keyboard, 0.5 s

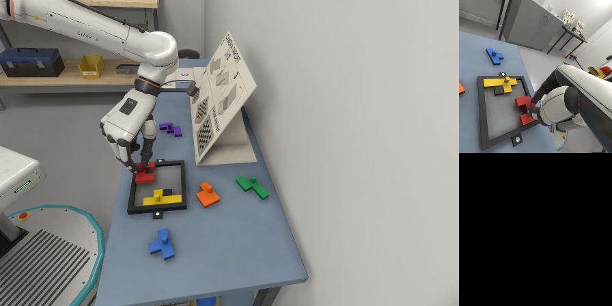R -207 498 485, 0 100 -5, -55 -4 -84, 0, tips 22 54 176, 23 82 177, 9 64 89, -15 61 79, -31 60 72. Base. Camera 1352, 5 67 74, 100 -7 0

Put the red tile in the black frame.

> f10
